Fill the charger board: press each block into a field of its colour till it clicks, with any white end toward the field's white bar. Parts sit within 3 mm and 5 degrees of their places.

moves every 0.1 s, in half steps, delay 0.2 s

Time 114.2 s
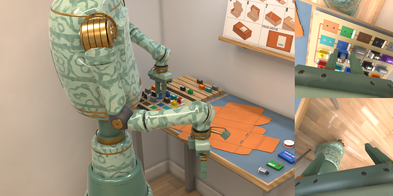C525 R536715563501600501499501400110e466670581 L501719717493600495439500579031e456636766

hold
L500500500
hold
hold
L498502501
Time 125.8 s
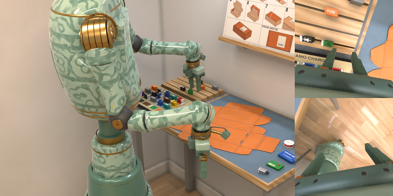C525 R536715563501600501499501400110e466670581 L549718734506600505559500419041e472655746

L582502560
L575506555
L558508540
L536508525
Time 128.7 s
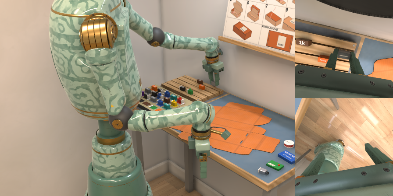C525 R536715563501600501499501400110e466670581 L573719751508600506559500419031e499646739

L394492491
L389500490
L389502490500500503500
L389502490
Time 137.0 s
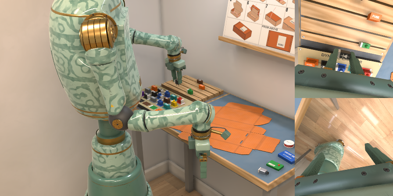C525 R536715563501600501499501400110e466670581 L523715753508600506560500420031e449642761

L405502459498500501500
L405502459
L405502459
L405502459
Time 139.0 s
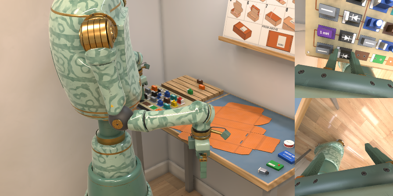C525 R536715563501600501499501400110e466670581 L475725733507600505560500420031e412635751

L498510501
L498496501
L498492501
hold
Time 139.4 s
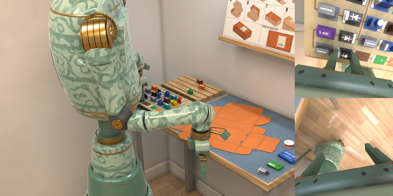C525 R536715563501600501499501400110e466670581 L475726733507600505560500420031e412635750

hold
hold
L498492501500500500510
hold
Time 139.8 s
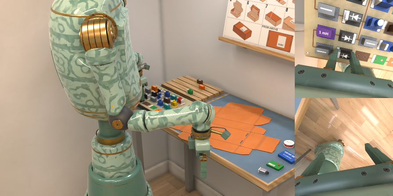C525 R536715563501600501499501400110e466670581 L475726733507600506560500420031e412635750

hold
hold
L500498500
L504486502
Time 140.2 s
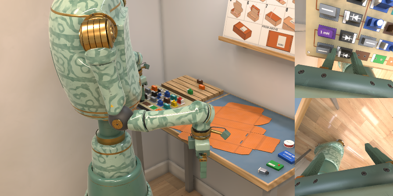C525 R535715563501600501499501400110e466670581 L475725733507600506560500420041e412635751

L511474504
L530468514
L553470527
L576480539
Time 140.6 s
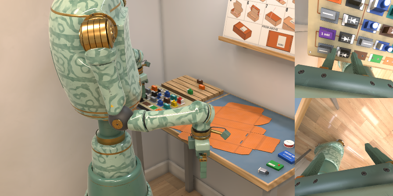C525 R535715563501600501499501400110e466670581 L477721734507600506560500420041e412634752

L589492546
L594496550
L592498549
L593498551
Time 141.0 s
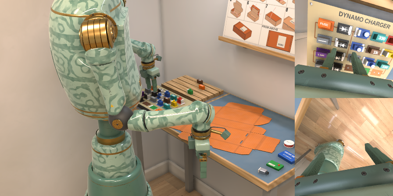C525 R536715563501600501499501400110e466670581 L496718744507600505560500420041e428637760

L593496551
L594496550
L592498549
L594498550
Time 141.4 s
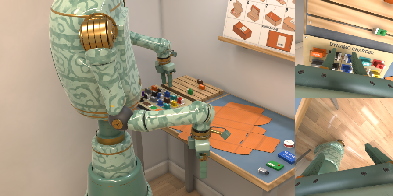C525 R536715563501600501499501400110e466670581 L514718753507600505560500420041e441639762

L594496550
L594496552
L593498551
L590502548
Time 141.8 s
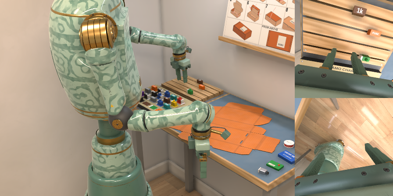C525 R536715563501600501499501400110e466670581 L534718764507600505559500419041e458643761

L583506546
L563508534
L539508520503500497500
L516506510
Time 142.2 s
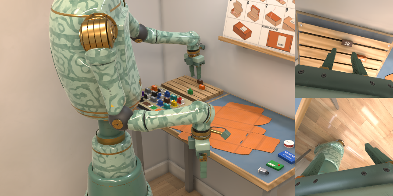C525 R536715563501600501499501400110e466670581 L554719774506600504559499419041e483644753

hold
L500500500
hold
L500502500
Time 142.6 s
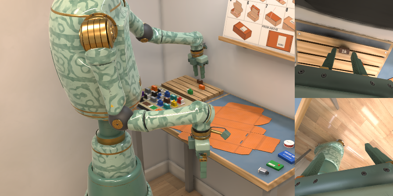C525 R536715563501600501499501400110e466670581 L556720775507600505559500419041e486644752

L499510498
L500518497
L499526498500498500500
L500528500
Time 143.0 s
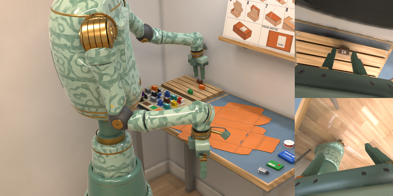C525 R536715563501600501499501400110e466670581 L556722775507600505559500419041e487644751

L500522500
L500514500
hold
L500502500
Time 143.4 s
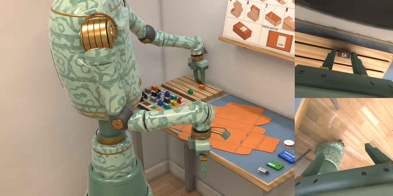C525 R536715563501600501499501400110e466670581 L557727775507600505559500420041e489645749

hold
L500500500500500500460
hold
hold
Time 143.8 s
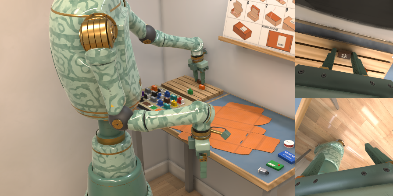C525 R536715563501600501499501400110e466670581 L557727775507600505559500420031e490645749

hold
L499496498
L499488498
L499478498
L496460498
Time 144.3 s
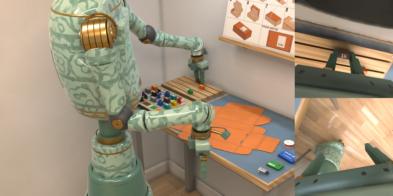C525 R536715563501600501499501400110e466670581 L557727775507600505559500420031e489645749

L489446493
L471444480
L450454464
L431472447498502501500
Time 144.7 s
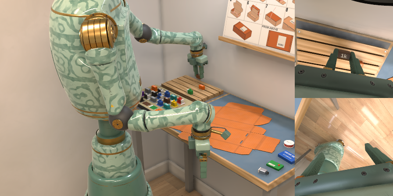C525 R536715563501600501499501400110e466670581 L555718774508600506560500420031e484644753

L418488438e414500524
L414498436
L413502434
L413504434
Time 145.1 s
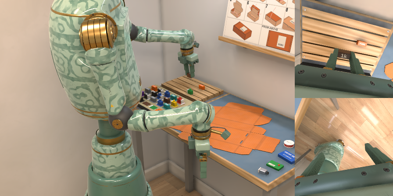C525 R536715563501600501499501400110e466670581 L540712763508600506559500419031e467644759

L414504436
L414502436e433490503
L413502437498500501500e433492497
L413502437e435492493
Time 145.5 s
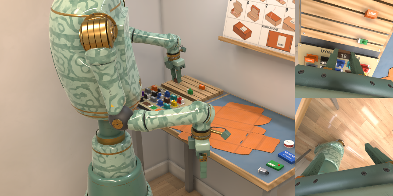C525 R536715563501600501499501400110e466670581 L522712750508599506560500420031e451641762

L413502437e438490491
L415504437498500501500e439494485
L415508437e438498478
L418524440
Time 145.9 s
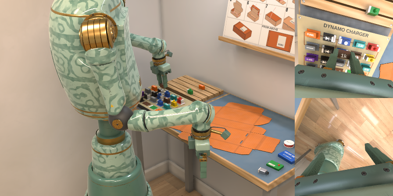C525 R536715563501600501499501400110e466670581 L503713736508600506560500420031e436639761

L425538445
L443538459
L463530473
L483516488
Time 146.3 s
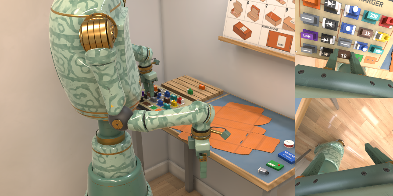C525 R535715563501600501499501400110e466670581 L487718724508600505560500420031e423640755

hold
L500500500
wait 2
L501502502
L501506502
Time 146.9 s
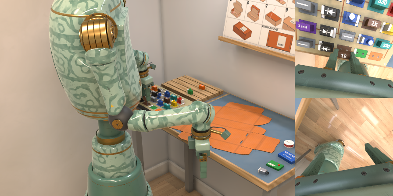C525 R536715563501600501499501400110e466670581 L483721722507600505560500420031e420641752

L500512500
L500516500
L500520500
L500522500
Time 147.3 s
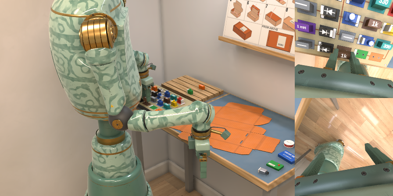C525 R536715563501600501499501400110e466670581 L484723722507600505560500420031e420642751

L500524500
L500524500
L498512501
L498498501
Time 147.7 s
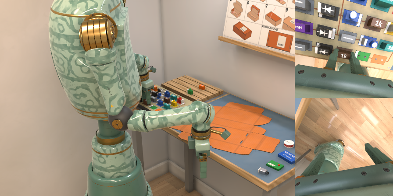C525 R535715563501600501499501400110e466670581 L484726722508600506560500420031e420643750

L500494500
hold
hold
hold
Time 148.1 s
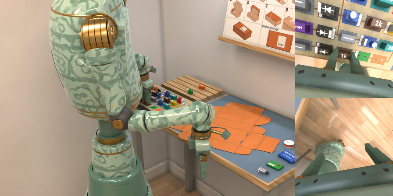C525 R536715563501600501499501400110e466670581 L484726722507600506560500420031e420643750

L500494500498500501510
hold
hold
hold
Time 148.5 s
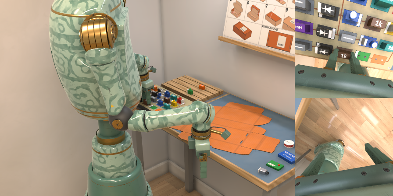C525 R536715563501600501499501400110e466670581 L484725722507600505560500420041e420643750

L500498500
L503486500
L511472504
L533466515
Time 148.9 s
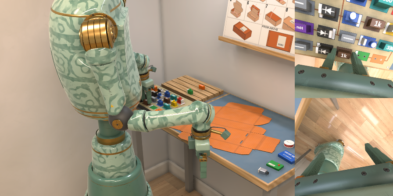C525 R536715563501600501499501400110e466670581 L484724722507600505560500420041e421643751

L559466525
L583480533
L598494539
L604498542
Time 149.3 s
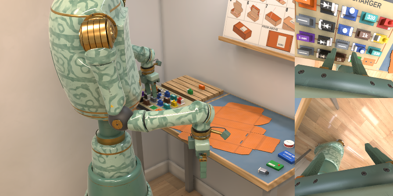C525 R535715563501600501499501400110e466670581 L496718727507600505560500420041e429644754

L605496544
L603496545502500499500
L602498543
L601502542
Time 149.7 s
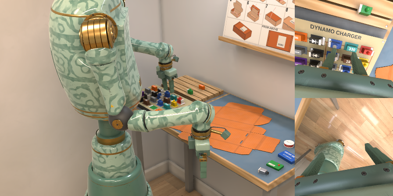C525 R536715563501600501499501400110e466670581 L518718736506600505559500420041e447649755

L593506538
L570506528
L542506517
L520504509
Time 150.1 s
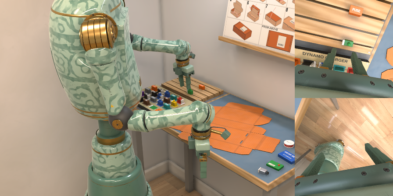C525 R536715563501600501499501400110e466670581 L536719743506600505559500419041e461651753

hold
hold
hold
hold
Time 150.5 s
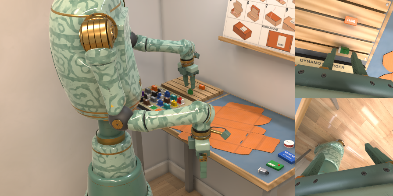C525 R536715563501600501499501400110e466670581 L540720745507600505559500419041e466652752

L499510498
L499520498
L500526500
L500526503
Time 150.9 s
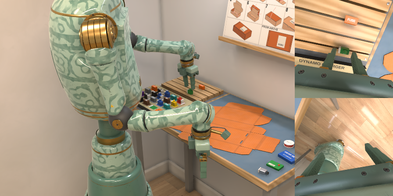C525 R536715563501600501499501400110e466670581 L540721744507600505559500419041e466652751

L498520501
L500514500
hold
hold
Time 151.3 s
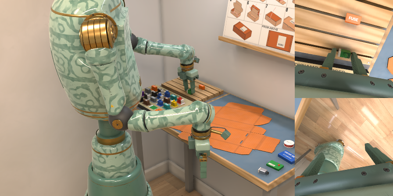C525 R536715563501600501499501400110e466670581 L540726745507600505559500419041e466654750

hold
L500500500500500500460
hold
hold
hold
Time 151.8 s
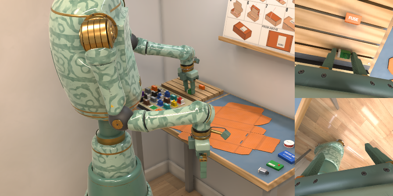C525 R536715563501600501499501400110e466670581 L540727745507600505559500419031e467654749

L499494498
L497484500
L497468500
L495450497
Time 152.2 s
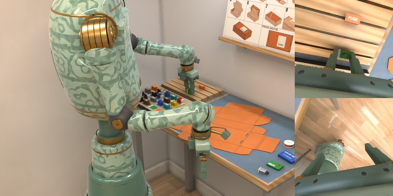C525 R536715563501600501499501400110e466670581 L540725745507600505559500419031e466653750

L480444485
L458450470
L436466456e448492512
L418484443
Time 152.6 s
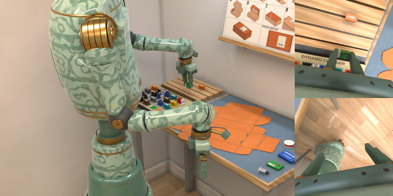C525 R536715563501600501499501400110e466670581 L537716743507600505559500419031e464651753

L410496437
L409502435
L410502437
L407502436
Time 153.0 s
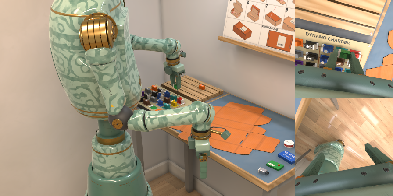C525 R535715563501600501499501400110e466670581 L520712731508600506559500420031e451649755

L408502438
L414506439
L428516450
L450532464
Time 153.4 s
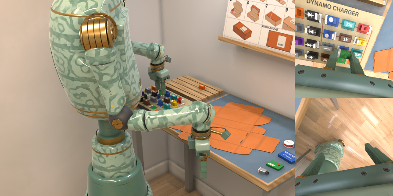C525 R536715563501600501499501400110e466670581 L501713718508600506560500420031e437648753

L472540481498500501500
L489536493
L498522501
L500508500
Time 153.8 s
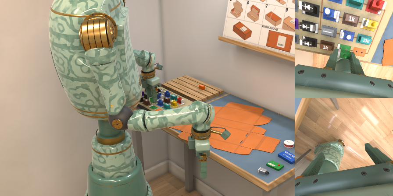C525 R536715563501600501499501400110e466670581 L491719711507600505560500420031e430649749

hold
hold
hold
L503502500
L503504500
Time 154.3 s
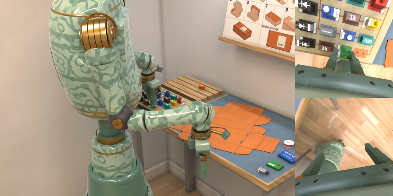C525 R536715563501600501499501400110e466670581 L491721711507600505559500420031e429650748

L500510500
L500516500
L500520500
L500522500
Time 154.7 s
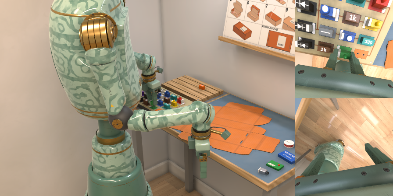C525 R536715563501600501499501400110e466670581 L492724711507600505559500420031e430650748

L498524501
L500524500
L500510500500498500500
L498496501
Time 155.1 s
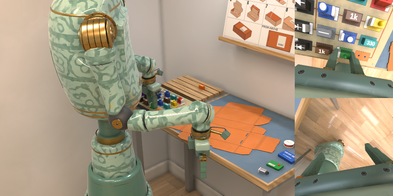C525 R535715563501600501499501400110e466670581 L492726711507600505559500420031e430651747

L500494500
hold
hold
hold
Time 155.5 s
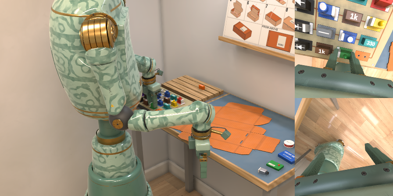C525 R536715563501600501499501400110e466670581 L492726711507600505560500420031e430651747

L500494500500500500510
hold
L498494501
L503486503
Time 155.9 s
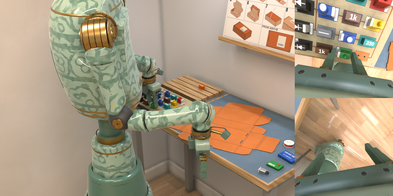C525 R536715563501600501499501400110e466670581 L492725711507600505559500420041e430651747

L508474506
L526468520
L549468535
L570480548
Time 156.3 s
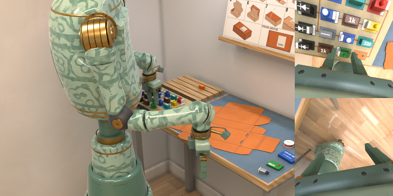C525 R535715563501600501499501400110e466670581 L494720713507600505560500420041e431650749

L582492557
L586498561
L587498563
L587496563
